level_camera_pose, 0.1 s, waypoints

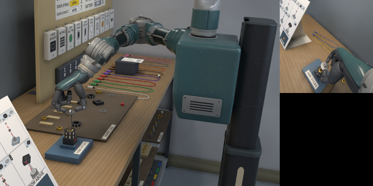R -195 469 1136, 6 96 -26, -96 -1 -27, 16, tips 17 22 107, 18 62 109, 7 44 67, -10 41 60, -22 41 54. Base. Camera 605, 2 32 95, 100 -6 0
R451617534506596474404499473016t500500500i500500500m500500500r500500500l500500500 B500500500

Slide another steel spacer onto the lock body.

R451623534506596474404499473013t500502499i501497498m500501499r500501499
